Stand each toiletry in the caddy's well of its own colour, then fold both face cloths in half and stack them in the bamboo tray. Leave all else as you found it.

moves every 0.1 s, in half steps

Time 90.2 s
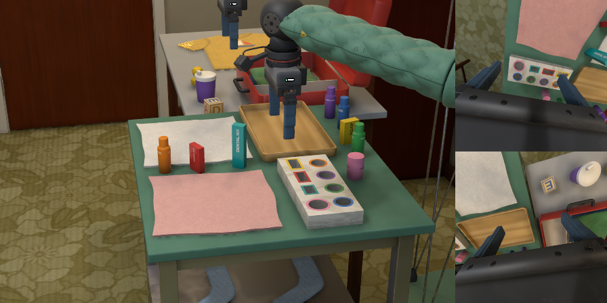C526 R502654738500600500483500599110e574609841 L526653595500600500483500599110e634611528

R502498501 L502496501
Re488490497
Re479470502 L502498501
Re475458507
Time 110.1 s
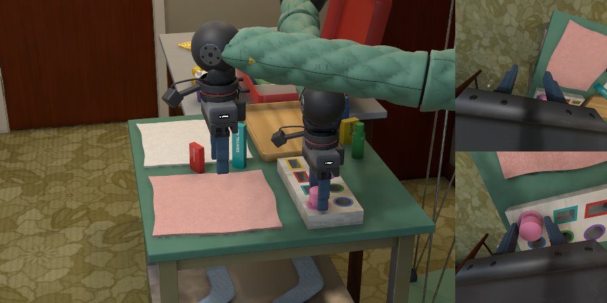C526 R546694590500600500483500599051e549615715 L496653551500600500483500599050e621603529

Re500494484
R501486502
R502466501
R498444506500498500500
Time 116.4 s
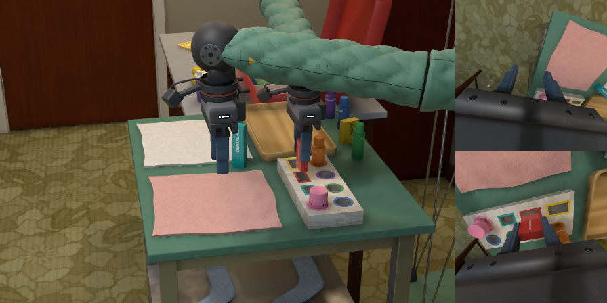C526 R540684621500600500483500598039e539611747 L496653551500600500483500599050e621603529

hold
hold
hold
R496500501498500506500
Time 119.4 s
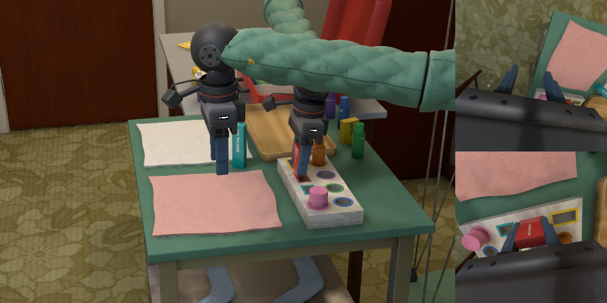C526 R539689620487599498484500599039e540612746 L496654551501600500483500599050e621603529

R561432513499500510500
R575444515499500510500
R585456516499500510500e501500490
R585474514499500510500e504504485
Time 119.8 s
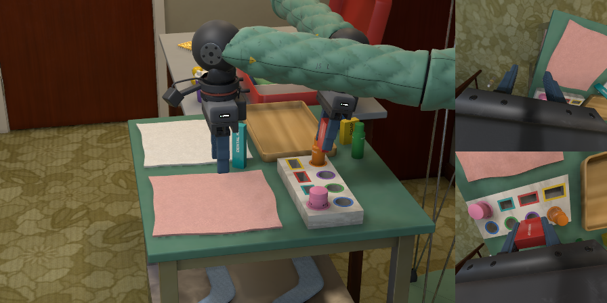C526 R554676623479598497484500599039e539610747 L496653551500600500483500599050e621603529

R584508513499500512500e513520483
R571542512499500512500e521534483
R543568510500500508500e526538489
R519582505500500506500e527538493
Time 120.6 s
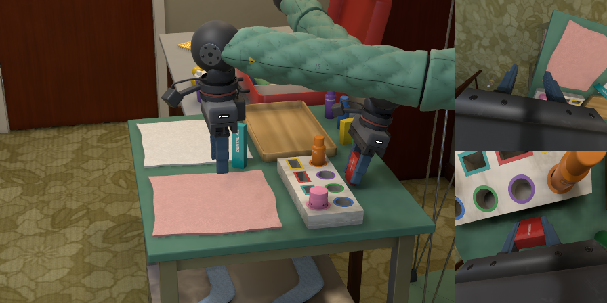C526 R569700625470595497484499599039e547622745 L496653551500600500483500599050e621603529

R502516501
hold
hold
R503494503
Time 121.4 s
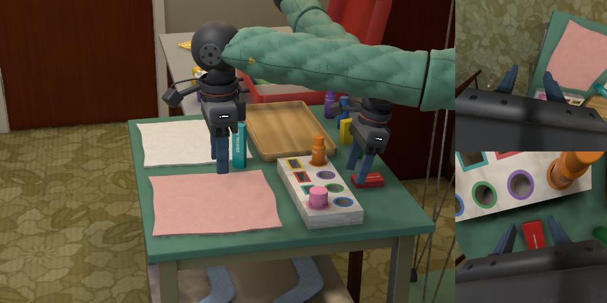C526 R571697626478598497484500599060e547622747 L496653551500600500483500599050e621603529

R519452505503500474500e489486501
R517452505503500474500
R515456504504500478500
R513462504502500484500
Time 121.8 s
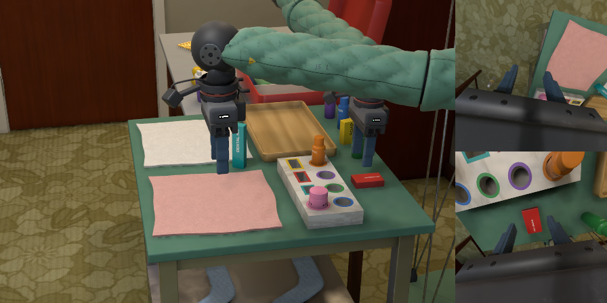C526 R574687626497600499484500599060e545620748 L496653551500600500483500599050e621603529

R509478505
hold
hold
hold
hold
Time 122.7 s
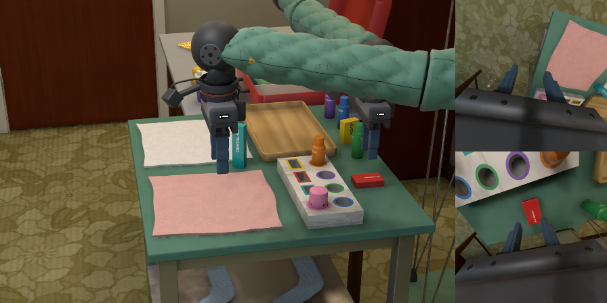C526 R578684626500600500490500600036e546621748 L496653551500600500483500599050e621603529

R521498498500514500500
R517498499500512500500
R513498499
hold
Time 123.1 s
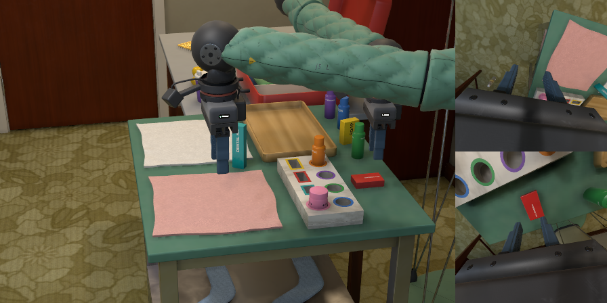C526 R581684625500600500497500600036e548624747 L496653551500600500483500599050e621603529

hold
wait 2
R501498502500496500500
R502498501500490500500
R502496499500486500500e489484488
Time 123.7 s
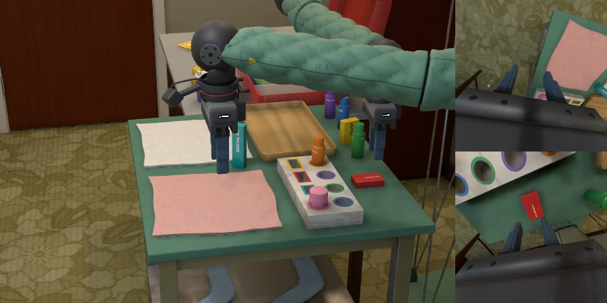C526 R581685625500600500494500600036e548624746 L496653551500600500483500599050e621603529

R501496498500484500500
R501496498499486502500
R502498501500490500500
R502498501500494500500
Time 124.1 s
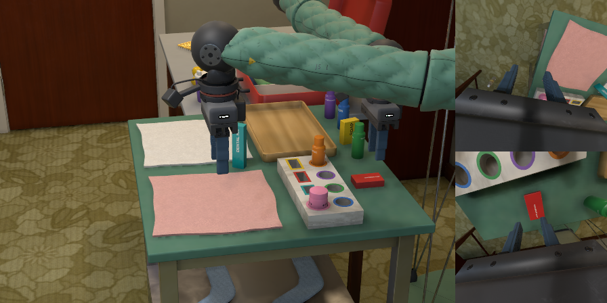C526 R581684624500600500484500599036e546621745 L496653551500600500483500599050e621603529

hold
hold
hold
R503522503500502500500
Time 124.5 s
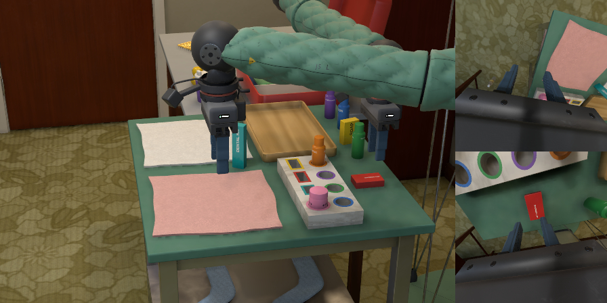C526 R581685624500600500483500599036e546621745 L496653551500600500483500599050e621603529

R505548504500504500500
R505554504
R501542502
R501524502
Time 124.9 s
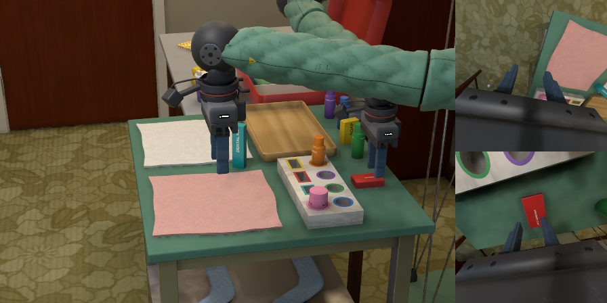C526 R582696624500600501484499599036e550626745 L496653551500600500483500599050e621603529

R502506501
hold
R501498502500500500474
Re495494495
hold
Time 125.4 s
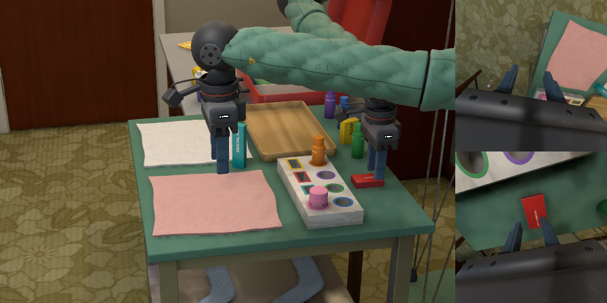C526 R582696624500600500484500599036e550626745 L496653551500600500483500599050e621603529

hold
hold
hold
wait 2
R503496503498500508506
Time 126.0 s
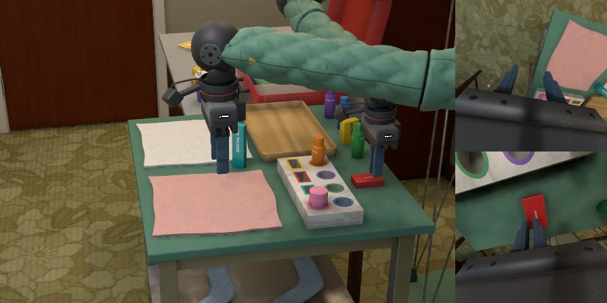C526 R582696624500600500484500599009e549625745 L496653551500600500483500599050e621603529

R505496505496500515512
R504496507495500524500
R502496507496500530507
R503496505494500536500e496492478
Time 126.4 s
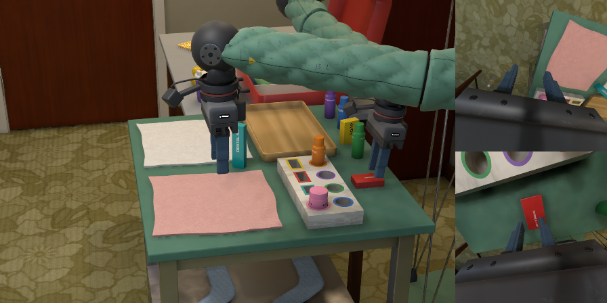C526 R582696625484599497484500599028e549625744 L496653551500600500483500599050e621603529

R503496505494500538508
R500496506496500536500
R500494506495498538507
R499494504494498538500e498492470
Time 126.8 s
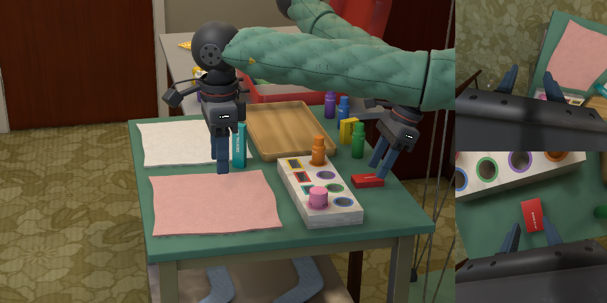C526 R582696626457590493484500599043e549624740 L496653551500600500483500599050e621603529

R501494504494500538508
R502492507494500536500
R506492508495500532509e504498470
R508494508495500526500e503496476
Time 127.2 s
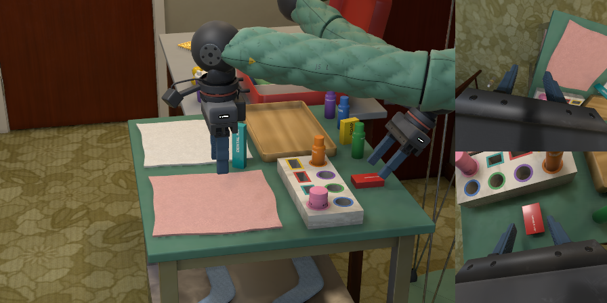C526 R582695627436576489484500599060e549624734 L496653551500600500483500599050e621603529

R510496509498500516500
R509496507500500508500
hold
hold
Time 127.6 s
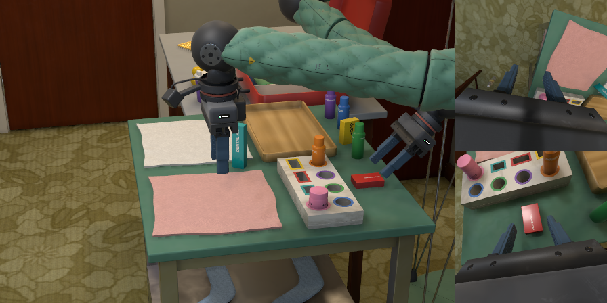C526 R583694628430570488484500599060e550624732 L496653551500600500483500599050e621603529

hold
R487512501
R471526498
R465530498e496496505
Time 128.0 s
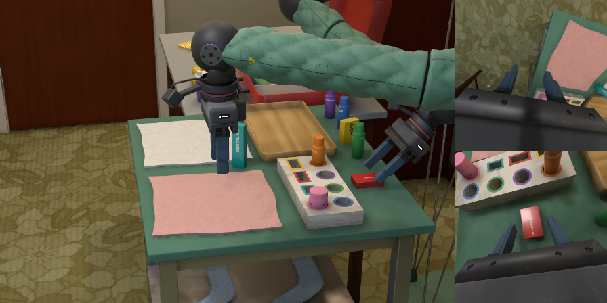C526 R579698627430570489484500599060e550624733 L496653551500600500483500599050e621603529

R472526496e496494501
R484516499
R496504501
hold
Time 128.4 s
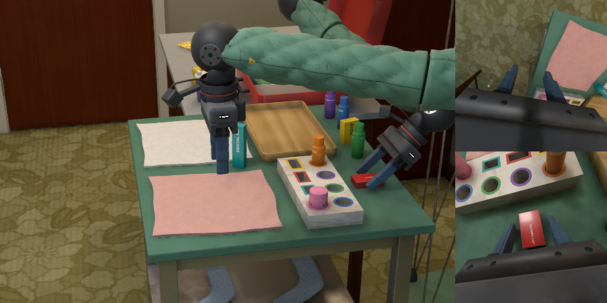C526 R576701627430570489484500599060e550624733 L496653551500600500483500599050e621603529

R502496501500500500470
hold
R501498502
hold
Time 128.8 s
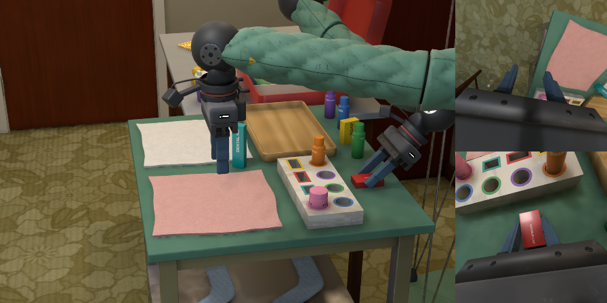C526 R576701626430571489484500599038e550624733 L496653551500600500483500599050e621603529

hold
hold
hold
R501498502500500500490
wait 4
R503478503
R503460503499500498500
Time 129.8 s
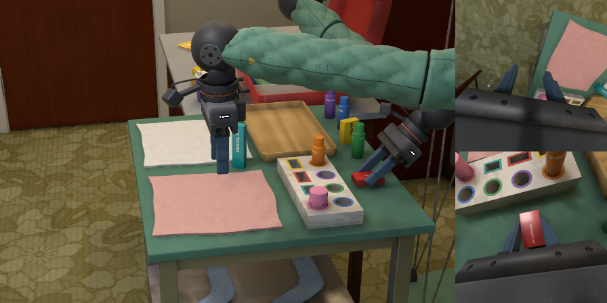C526 R576699627430571488484500599037e550623734 L496653551500600500483500599050e621603529

R501458502502500486500e482482512
R501470502505500476500e483482516
R500478500505500468500e486486521
R501480498505500466500
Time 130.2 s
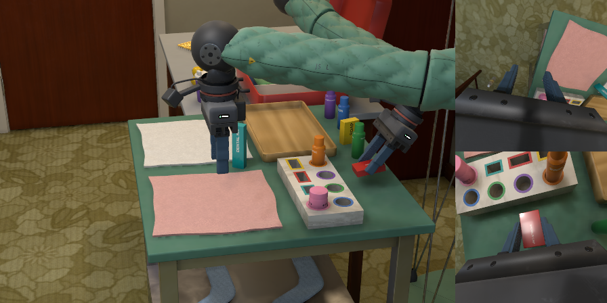C526 R576693626445583491484500599037e546620738 L496653551500600500483500599050e621603529

R504482495506500464500
R504484495506500464500
R504488493505500466500e497496512
R505488491506500464500e496496507
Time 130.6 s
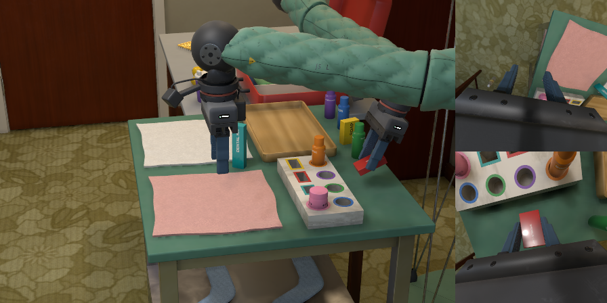C526 R576690625468595495483500599037e545620742 L496653551500600500483500599050e621603529

R505490491506500464500e499500504
R505492491506500464500e501504502
R505494489503500466500e504506499
R505496489503500466500
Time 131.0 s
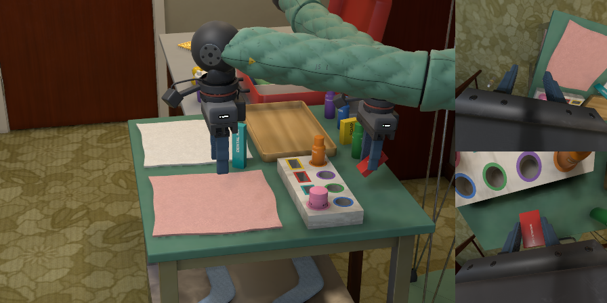C526 R577689622494600499483500599037e546620743 L496653551500600500483500599050e621603529

R505496489505500466500
R507496490506500464500
R507498490506500464500
R505500489506500464500
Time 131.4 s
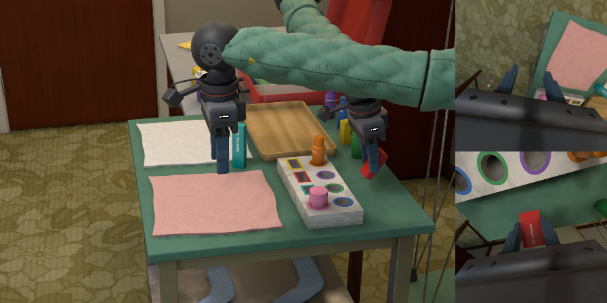C526 R578689619521598504483500599037e548623742 L496653551500600500483500599050e621603529

R506500487505500466500
R508500488505500466500e516512473
R508502488505500466500e517512469
R506502487505500466500e519518468
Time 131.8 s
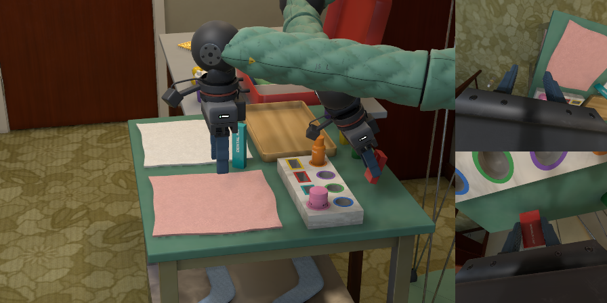C526 R579690616545589508483500599037e551626738 L496653551500600500483500599050e621603529

R508508488505500466500e524522465
R506508487505500466500e525520461
R505512489505502468500e526518460
R506516493504502472500
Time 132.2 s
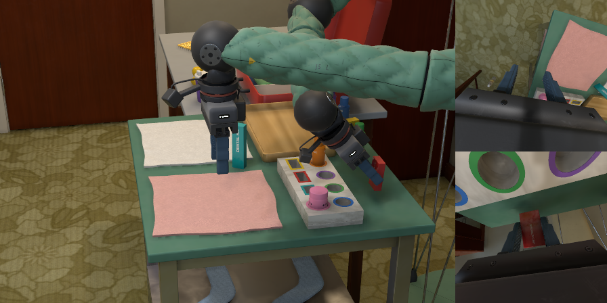C526 R580693613566574511484500599037e556631732 L496653551500600500483500599050e621603529

R505520495502500484500
R502522499
R502514501500500500500
R502504501500500500500
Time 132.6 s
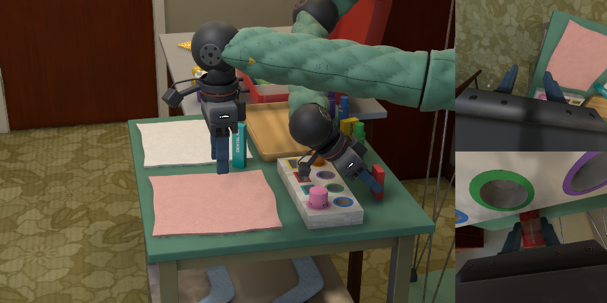C526 R580697612570571511484500599037e559633730 L496653551500600500483500599050e621603529

hold
hold
R501496502500500500523
hold
hold
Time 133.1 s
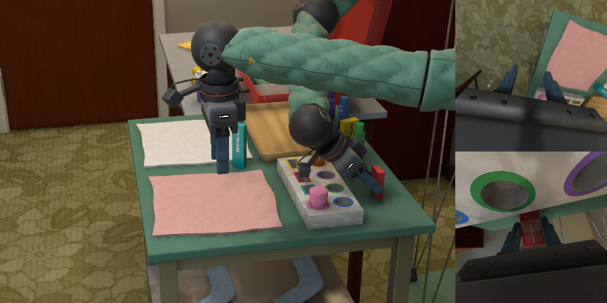C526 R580697612570571512484500599050e559633729 L496653551500600500483500599050e621603529

hold
R501496502
R501486502498500506500
R501476502497500512500
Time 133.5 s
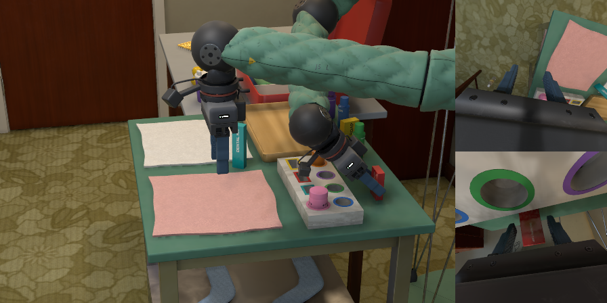C526 R580696612569572511484500599060e559633730 L496653551500600500483500599050e621603529

R501476502496500522500
R501480502496500530500
R499482502495500534500
R498482501494500536500
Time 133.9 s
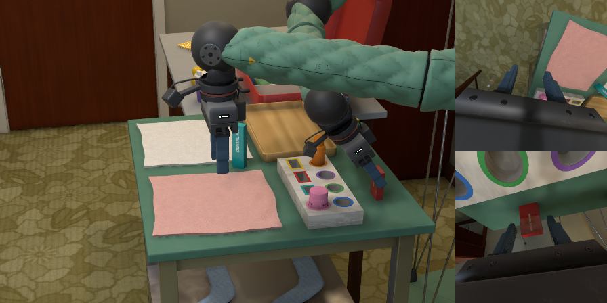C526 R580692612552585509484500599060e554629733 L496653551500600500483500599050e621603529

R499484502494500536500e476470497
R499482502494500538500
R499482502494500538500
R501482502494500536500
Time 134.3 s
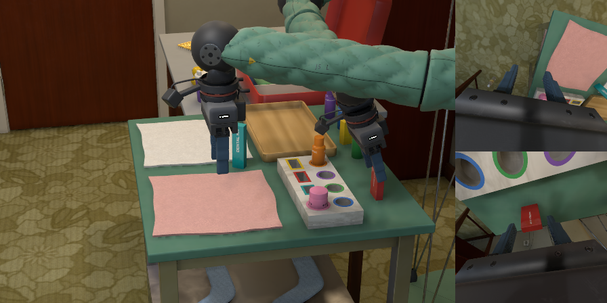C526 R579689612527596504484500599060e549623734 L496653551500600500483500599050e621603529

R503480503495500534500
R506480502495500532500
R506482502495500526500
R505484504496500520500
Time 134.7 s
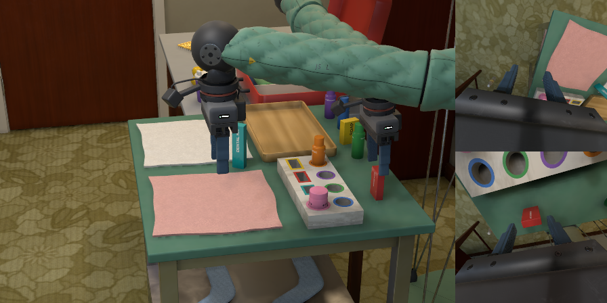C526 R580686612505600500484500599060e547619734 L496653551500600500483500599050e621603529

hold
R503494503
hold
hold
R501524502500494500500e503502490
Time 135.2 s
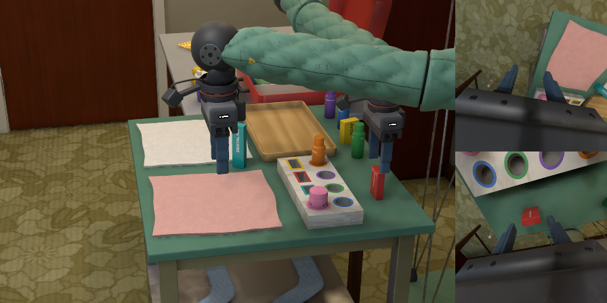C526 R580684612500600500484500599060e546619733 L496653551500600500483500599050e621603529

R499550502500492500500e507508491
R499554502499494502500
R501542502
R503524503
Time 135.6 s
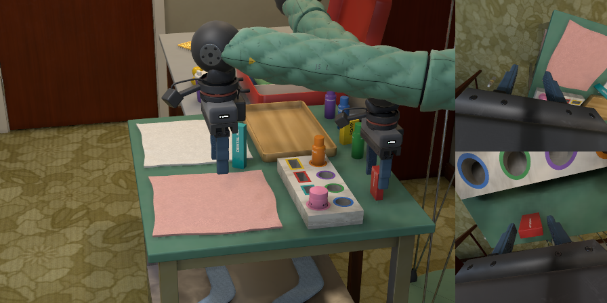C526 R580695612500600500480500598060e548621733 L496653551500600500483500599050e621603529

hold
hold
R501496502500500500474
hold
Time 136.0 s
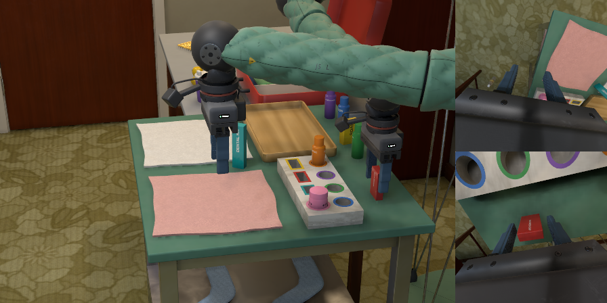C526 R580696612500600500480500598059e548622733 L496653551500600500483500599050e621603529

hold
hold
hold
R501496502500500500495
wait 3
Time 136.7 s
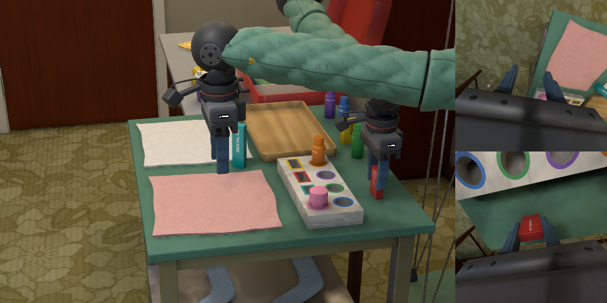C526 R580696612500600500480500598038e548622733 L496653551500600500483500599050e621603529

R502476501
R499454502
R484434506e479470502
R463430512500502500500e473462509
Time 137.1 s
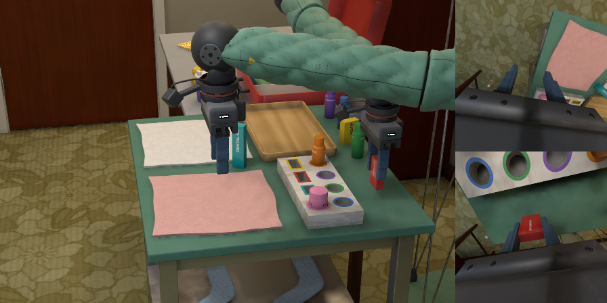C526 R579688613500600500480500598038e546618734 L496653551500600500483500599050e621603529

R431448518e471464521
R408476524500502500500e475472528
R400492524500502500500e480476528
R398496523500502500500e483476524
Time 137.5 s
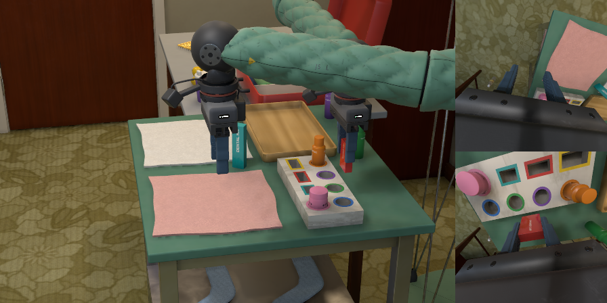C526 R560681617500600500481500598038e540612740 L496653551500600500483500599050e621603529

R404498523500502500500e486480521
R417504522e492488514
R442512515499502502500e496496505
R466518511e501502496
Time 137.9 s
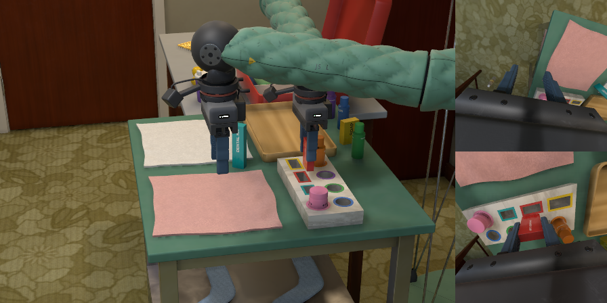C526 R542683620500600500483500598038e537608746 L496653551500600500483500599050e621603529

R486514506
R497502503
hold
hold
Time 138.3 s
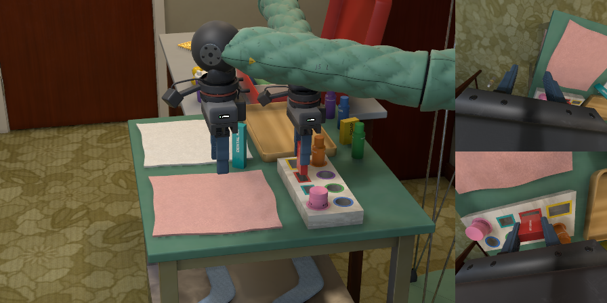C526 R540685621500600500483500599038e538608746 L496653551500600500483500599050e621603529

R501506502
R501514502500498500500
R503518503
R501516502
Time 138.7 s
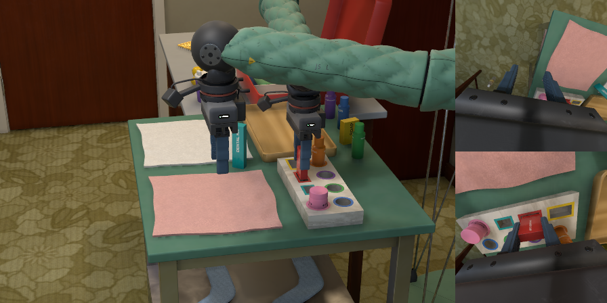C526 R540689621500600500482500598038e538610746 L496653551500600500483500599050e621603529

R501518502
R501520502
R504518501
R501512502
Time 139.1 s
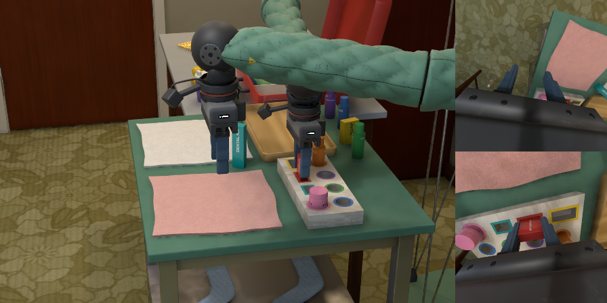C526 R540693621500600500482500598038e540612745 L496653551500600500483500599050e621603529

hold
hold
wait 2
R502498501500500500514
R502498501500500500512
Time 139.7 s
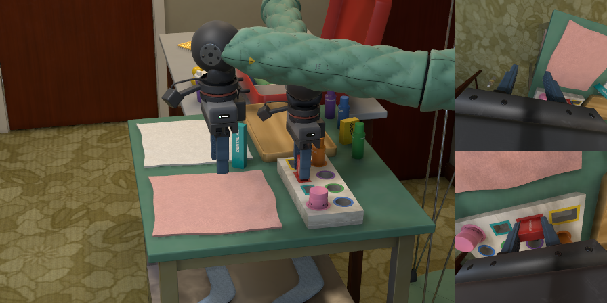C526 R540694621500600500482500598038e540612745 L496653551500600500483500599050e621603529

hold
R501496502
R501492502
R501476502
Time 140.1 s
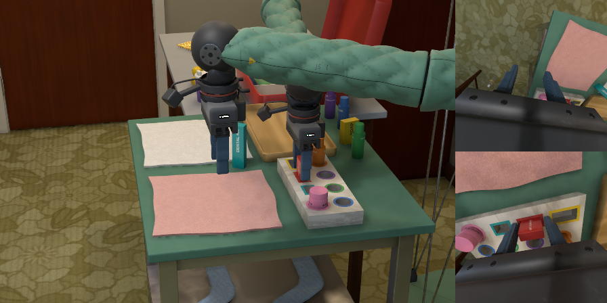C526 R540693621500600500482500598050e540612745 L496653551500600500483500599050e621603529

R501456502e489480495
R501430502e483468495
R504416507e481466501
R515428533e485476525
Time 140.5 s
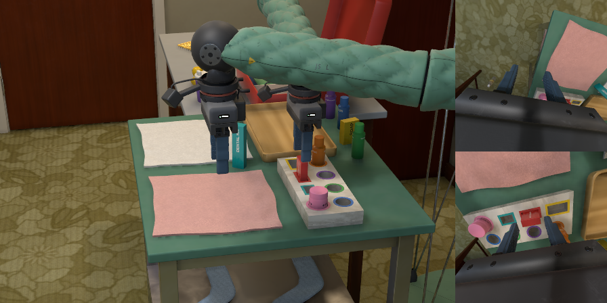C526 R540680621500600500482500598050e536606747 L496653551500600500483500599050e621603529

R528452562e490488551
R535478583e497498568
R540496594e505504578
R543504599e510506582
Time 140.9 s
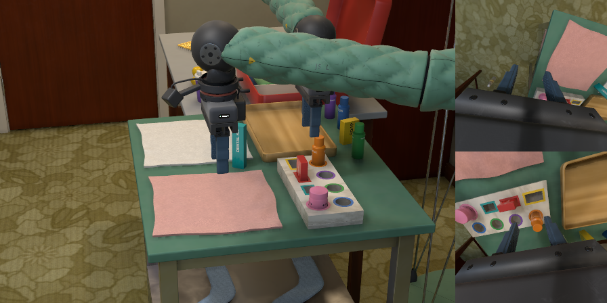C526 R547674637499600500482500598050e535604763 L496653551500600500483500599050e621603529

R543506599e512506584
R543506597e514504583
R541506597e516502583
R542504595e518498582
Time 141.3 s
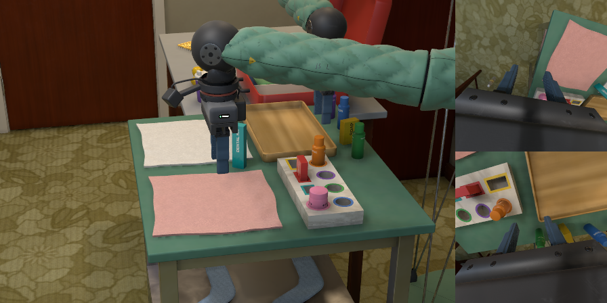C526 R556676658499600500482500598050e538605782 L496653551500600500483500599050e621603529

R541506597e522498585
R541504597501502498500e526496586
R541504597e528492585
R541504597e532490586
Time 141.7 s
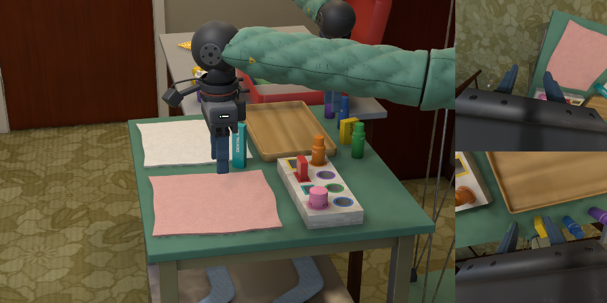C526 R564677679500600500483500599050e544604802 L496653551500600500483500599050e621603529

R541506597e534488585
R539504590e534486578
R535504583e534484572
R528502564
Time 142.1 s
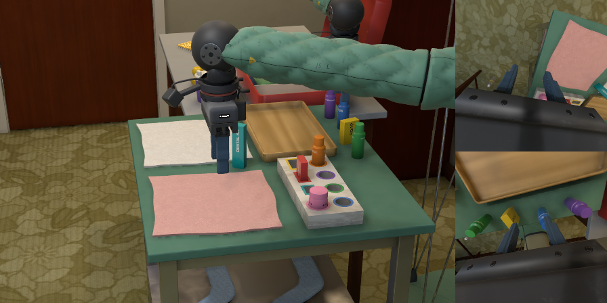C526 R572679699500600500483500599050e552601821 L496653551500600500483500599050e621603529

R520502547
R513500527
hold
hold
